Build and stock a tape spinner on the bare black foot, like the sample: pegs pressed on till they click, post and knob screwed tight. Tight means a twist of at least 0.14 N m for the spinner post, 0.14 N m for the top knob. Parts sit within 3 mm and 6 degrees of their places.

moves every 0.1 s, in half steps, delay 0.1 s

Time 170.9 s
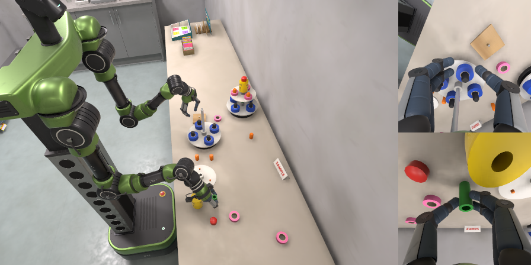C547 R502745379539591516461500592016t500483644i512516646m488517646e390719384 L475727506500600500577500563039t500529645i512472647m488473647e389719494

R502416558500480500500
R504420588502472500500
R505428605502466502500
R506432615502462502500
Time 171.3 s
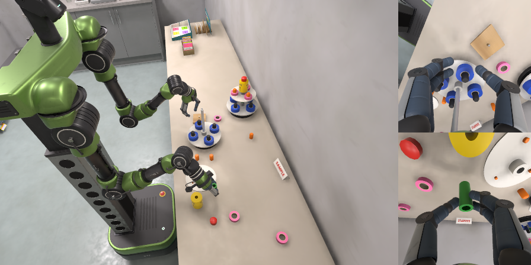C547 R502732388537591520452500588016t500483644i512516646m488517646e396719385 L475727506500600500577500563040t500529645i512472647m488472646e389719494

R506434617502460502500
R506434619502460500500
R506434619502460500500
R506434619502460500500
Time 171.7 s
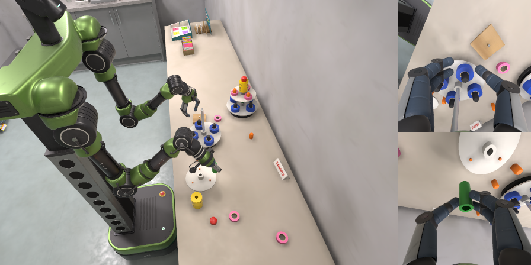C547 R504720409530591529432499574016t500483644i512516646m488517646e407718388 L475727506500600500577500563040t500529645i512472647m488472646e389719494

R506434617502460500500
R504434617502460500500
R504434617502460502500
R504434617502460502500
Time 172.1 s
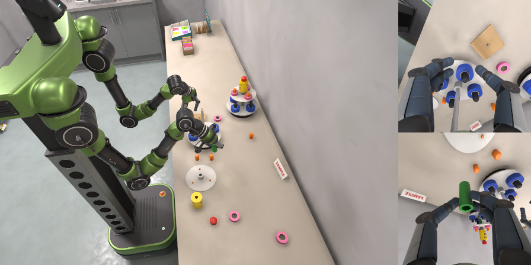C547 R505708430522591535416499555016t500483644i512516646m488517646e420716395 L475727506500600500577500563040t500529645i512472647m488472646e389719494

R502434616502460502500
R492434616502460500500
R480434615502460500500
R464434612502460500500
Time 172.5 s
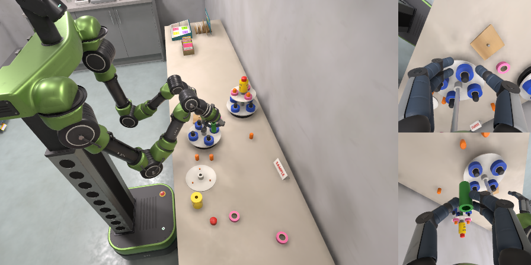C547 R505697452511591540405498532016t500483644i512516646m488517646e432709406 L475727506500600500577500563040t500529645i512472647m488472646e389719494

R453436605502460500500
R450444595502462500500
R452454583502466500500
R464470562502474500500
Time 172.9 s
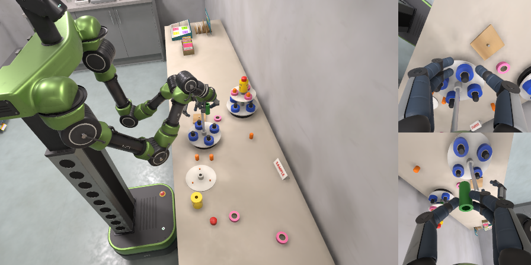C547 R498686471501591542400497508016t500483644i512516646m488517646e438702417 L475727506500600500577500563040t500529645i512472647m488472646e389719494

R475486540500482500500
R485496519
hold
R496500500502500500500
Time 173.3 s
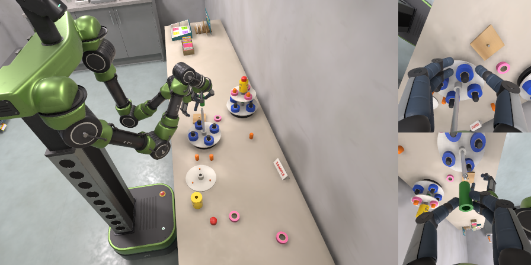C547 R493682481495591541400497495016t500483644i512516646m488517646e439700422 L475727506500600500577500563040t500529645i512472647m488472646e389719494

R498500498
hold
hold
hold
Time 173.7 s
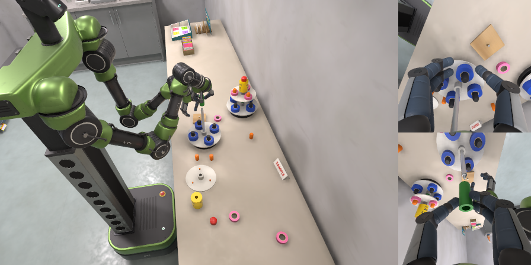C547 R493682481495591542400497495016t500483644i512516646m488517646e439700422 L475727506500600500577500563040t500529645i512472647m488472646e389719494

R498498496
R498498494
hold
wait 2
R496506498494498500500
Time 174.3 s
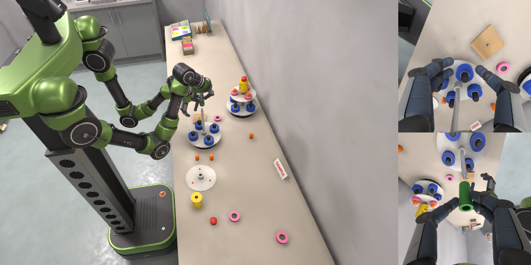C547 R493682480495591542400497495016t500483644i512516646m488517646e439700422 L475727506500600500577500563040t500529645i512472647m488472646e389719494

R494514498490498497500
R492524497
R494530498496500498500
R496532496
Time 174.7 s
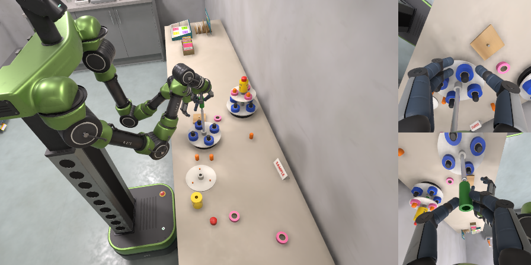C547 R492685480496592538400498494016t500483644i512516646m488517646e438700422 L475727506500600500577500563040t500529645i512472647m488472646e389719494

R498534496
R498532498
R498528498
R498518498
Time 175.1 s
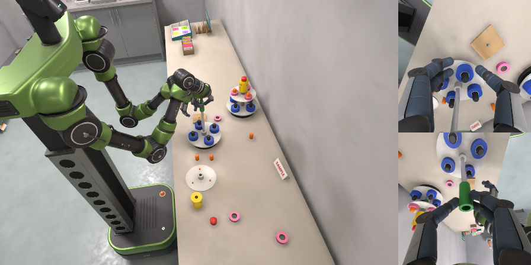C547 R492691480496592538400498494016t500483644i512516646m488517646e434703420 L475727506500600500577500563040t500529645i512472647m488472646e389719494

hold
hold
R498498498
hold
R498502498
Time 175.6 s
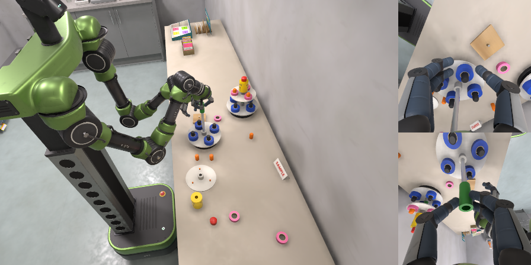C547 R492693480496592538400498494016t500483644i512516646m488517646e433704418 L475727506500600500577500563040t500529645i512472647m488472646e389719494

R498522498
R498548498
R498578498
R498596498
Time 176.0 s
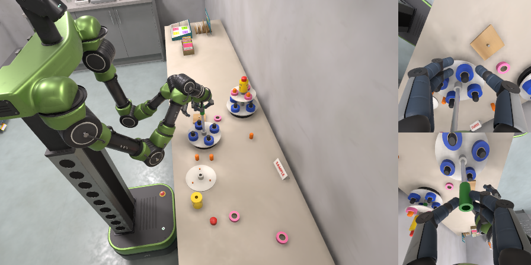C547 R493698480496592538400498494016t500484644i512516646m488516646e431706417 L475727506500600500577500563040t500529645i512472647m488472646e389719494

R498608498
R498610496
R498602496
R498590496
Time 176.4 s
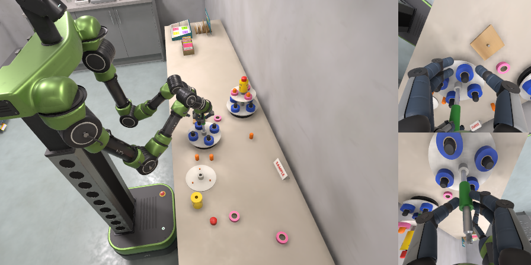C547 R492717480496593538400498494016t500484644i512516646m488517646e424711410 L475727506500600500577500563040t500529645i512472647m488472646e389719494

R498570496
R498550496
R498526496
hold
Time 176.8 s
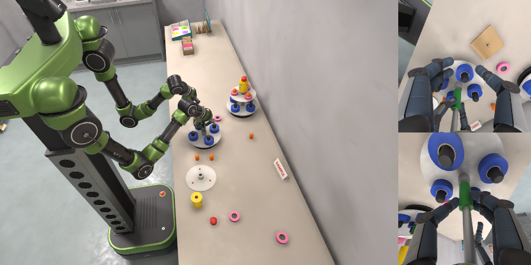C547 R492730480496592538400498494016t500484644i512516645m488517646e419714406 L475727506500600500577500563040t500529645i512472647m488472646e389719494

hold
R498500496
hold
Rt500506498i500495499m500494498
R498498496t500502500i500498500m500498500
R498494496t500499500i500501500m500501500
R498476494t500498500i500502500m500502500
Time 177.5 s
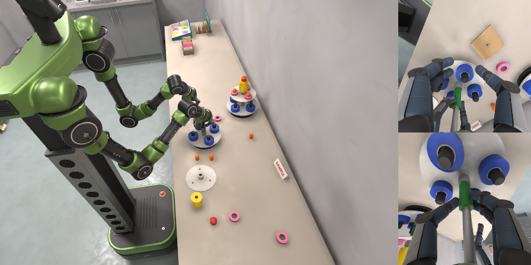C547 R492730480496592538400498494017t500483645i512516646m488517646e418714405 L475727506500600500577500563040t500529645i512472647m488472646e389719494

R501456486t500497500i500504500m500503500 L496498494
R502446464t500496500i500505500m500504500 L494492472498500498500
R502452434498500500500t500490500i500510500m500510499 L492484443496500496500
R498466404496506502500t500491501i500509501m500510500 L488476411492500493500
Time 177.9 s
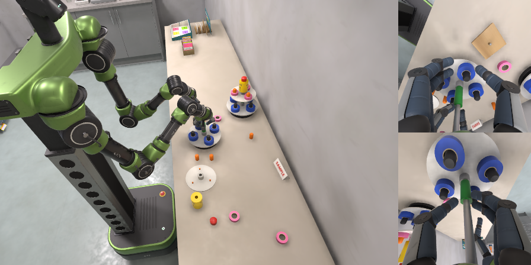C547 R493723476497592538400498495025t500479645i512521646m488522647e420714406 L475726503501600499577500563040t500529645i512472647m488472646e389719494

R498478384492514501500t500499500i500501500m500501500 L483472387489500491500
R494486373490520503500i500498500m500496500 L482468375487500489500
R493492371488524503500t500503500i500497500m500495500 L483468371487500489500
R493496371486526505500 L485470371487502489500
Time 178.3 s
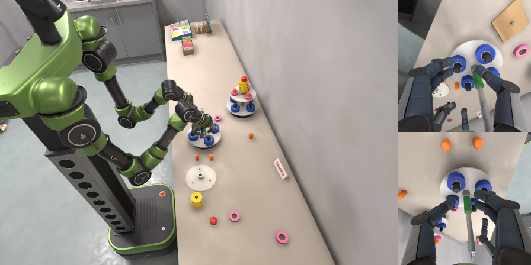C547 R493719456498594534400497503032t500475645i512524646m488525646e417715399 L472721484507600493577499563040t500529645i512472647m488472646e389719493

R492496373484528505500 L489478369485502491500
R494496373484528505500 L499490370485502491500
R492496373484528505500 L509504370485500491500
R493498371484528503500 L522522375485500489500
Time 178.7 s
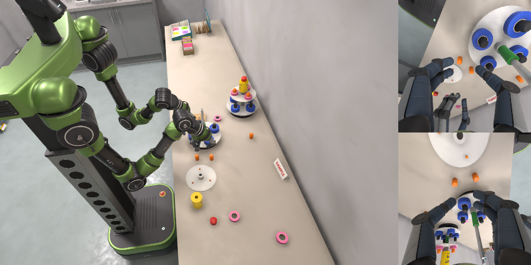C547 R492719432501597526402495520031t500476645i512524646m488523646e413717393 L471718460513598485578499563040t500529645i512472647m488472646e391719489

R492498373484528503500 L532536378485500489500
R492498373484528505500 L538544382487502489500
R492496373486528505500 L542548385487502489500
R492496373486528505500 L542552387487502489500
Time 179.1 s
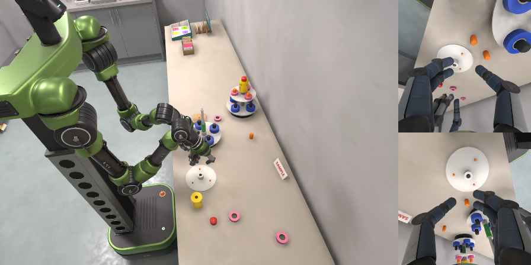C547 R490719409502599517407495538031t500476645i512524646m488523646e410718389 L477724438519595477578499563040t500529645i512472647m488472646e395718484

R494496373484526503500 L541556391485500489500
R494498373484526505500 L534562408487500491500
R492504377484526505500 L525566431489500491500
R493520395486526503500 L515560461492502493500
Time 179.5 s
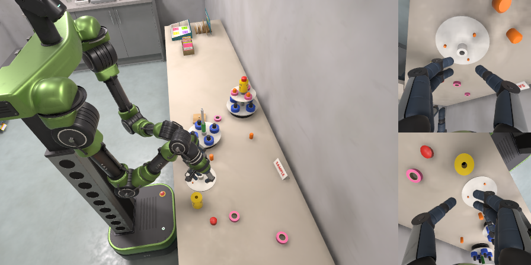C547 R490718386501600508415497553031t500476645i512524646m488523646e409718386 L484735419524592470578500563040t500529645i512472647m488472646e398716479

R493536421488522503500 L507548482
R495542454490514501500 L502528496
R497536480494508502500
R498522494496504500500 L498502504
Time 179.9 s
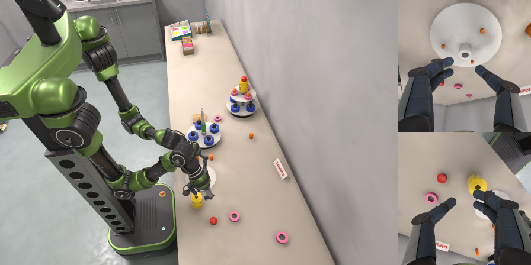C547 R489724372500600501422499563031t500476645i512524646m488523646e406719384 L486743414526591467579500562040t500529645i512472647m488472646e398717479

hold
hold
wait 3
R498498504
hold
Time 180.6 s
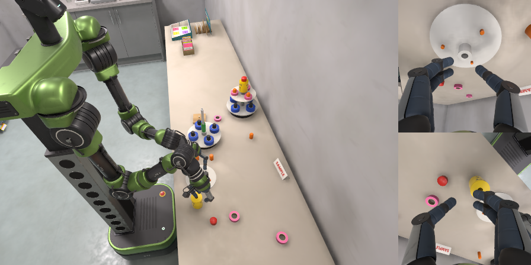C547 R489727372500600500423500564031t500476645i512524646m488523646e404719384 L486743415526591467579500562040t500529645i512472647m488472646e397717479

R498498504
hold
hold
L498514502
L498530502498500500500
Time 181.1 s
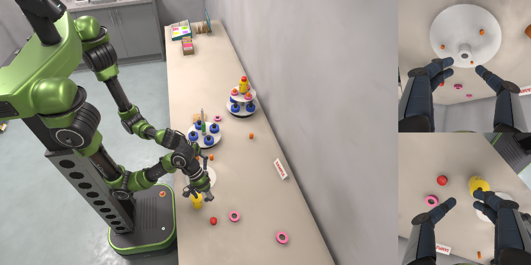C547 R489727372500600500423500564031t500476645i512524646m488523646e404719384 L486743415526591467579500562040t500529645i512472647m488472646e397717479

L498544502
L498544502t500496500i500505500m500504500
L498536504t500489500i500511500m500511500
L498526502t500496499i500504499m500503499
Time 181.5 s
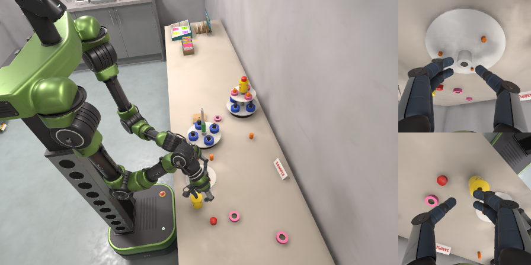C547 R489727372500600500423500564031t500476645i512524646m488523646e404719384 L486749415526591467579500562038t500528645i512473647m488473646e396717480

L498514502t500498500i500503500m500502500
Lt500499500i500501500m500501500
Lt500492498i500506499m500506499
Lt500487496i500511497m500510498
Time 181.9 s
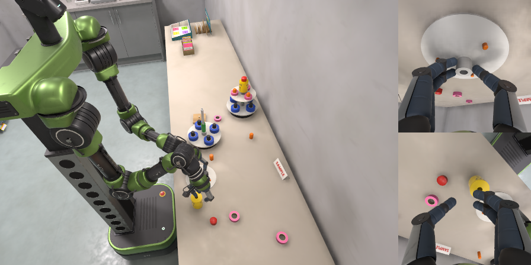C547 R489727372500600500423500564031t500476645i512524646m488523646e404719384 L486753415526591467579500562027t500523645i512478647m488478646e395717481

Lt500487495m500510497
Lt500491497i500509497m500506498
Lt500491497i500509497
R498498502
hold
L498494502
L498472502
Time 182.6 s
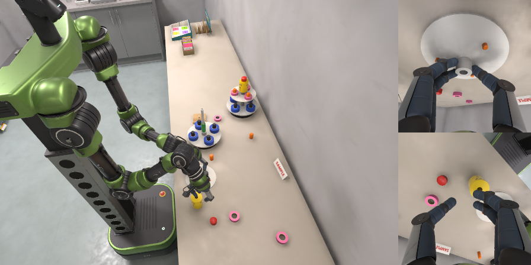C547 R489727372500600500423500564031t500476645i512524646m488523646e404719384 L486753415526591467579500562021t500519644i512480646m488482646e395717481

L498442500
L498406500
L498382502500502500500
L501370512500506500500t500489496i500511497m500507498
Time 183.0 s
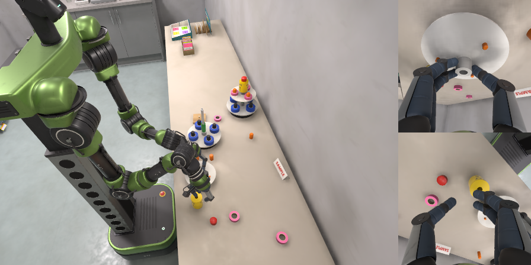C547 R489727372500600500423500564031t500476645i512524646m488523646e404719384 L486742415526591467579500562021t500519644i512480646m488482646e397717480

L506370524500510500500t500488496i500512497m500508498
L515380549498516500500t500486495i500513496m500510497
L521392572498520500500
L528404592500524500500i500514495
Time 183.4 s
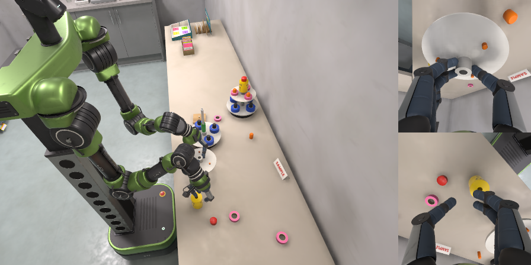C547 R489727372500600500423499564031t500476645i512524646m488523646e404719384 L488719420524590464583500556020t500519644i512480647m488482646e402715476

L530412598500526500500
L531414602500526500500
L529416602500526500500
L531416602500526500500
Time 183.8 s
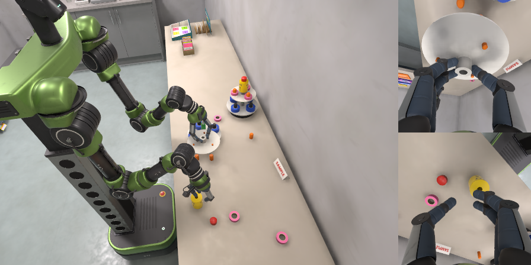C547 R489727372500600500423500564031t500476645i512524646m488523646e404719384 L493704438517590461591501542020t500519644i512480646m488482646e410713479

L529418602500526502500
L527420606500524502500
L517430611500520500500
L496456616500508500500
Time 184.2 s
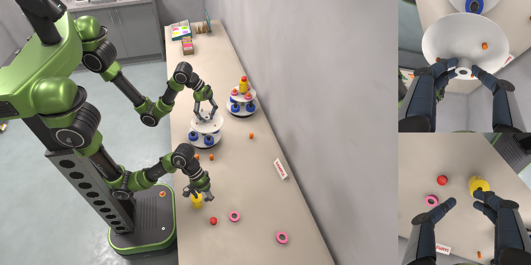C547 R489727372500600500423500564031t500476645i512524646m488523646e404719384 L499689456510590458596502527020t500519644i512480646m488482646e424708484

L474486617500496500500
L459512604500484502500
L456526585500478500500
L466526554500478500500
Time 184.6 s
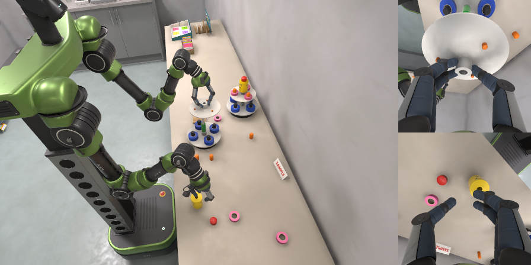C547 R489726372500600500423500564031t500476645i512524646m488523646e404719384 L495687476511590458595502530020t500519644i512480646m488482646e426708493

L480520529500484500500
L493510510502490500500
L498504502
hold
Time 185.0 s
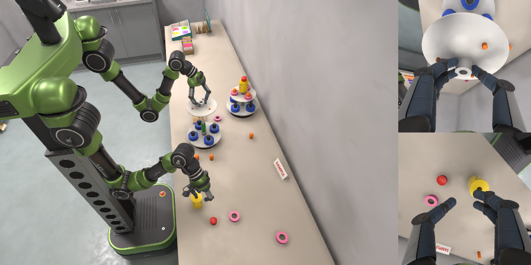C547 R489726372500600500423500564031t500476645i512524646m488523646e404719384 L492691482515590460592502539020t500519644i512480646m488482646e419711496

hold
hold
L498506500502500504500
L498516498504500506500
L500526498
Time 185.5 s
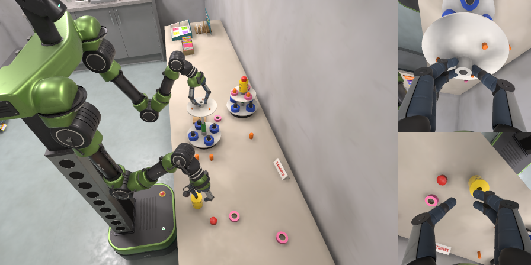C547 R489726372500600500423500564031t500476645i512524646m488523646e404719384 L492691482515591460592502540020t500519644i512480646m488482646e419711495

L498530498
L498530500
L496528500
L496518500
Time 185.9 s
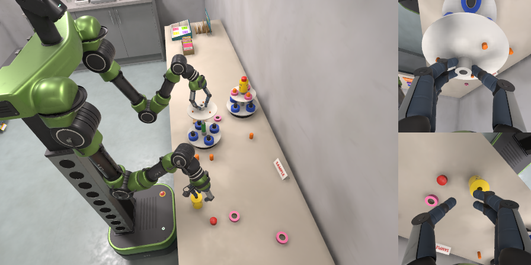C547 R489727372500600500423500564031t500476645i512524646m488523646e404719384 L492696481513591462592504540020t500519644i512480646m488482646e416713495

L498508500
hold
hold
hold
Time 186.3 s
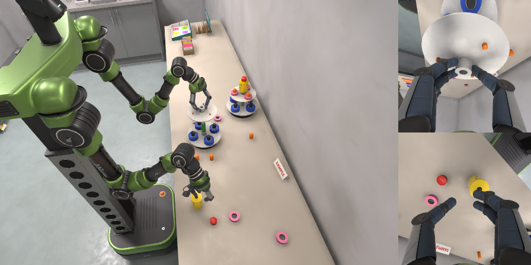C547 R489726372500600500423500564031t500476645i512524646m488523646e404719384 L492699481513591462592504540020t500519644i512480646m488482646e414714495

L498518500
L498540500
L496566500
L496580500
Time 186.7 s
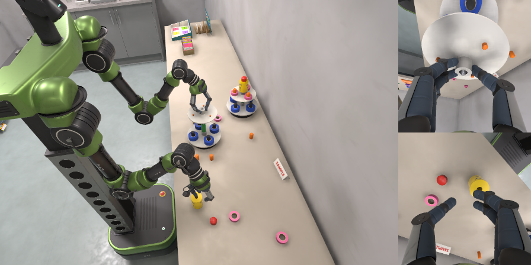C547 R489726372500600500423500564031t500476645i512524646m488523646e404719384 L492703481513592462592504540020t500519644i512480646m488482646e411714495

L496580500
L498572500
L498552500
L498536500
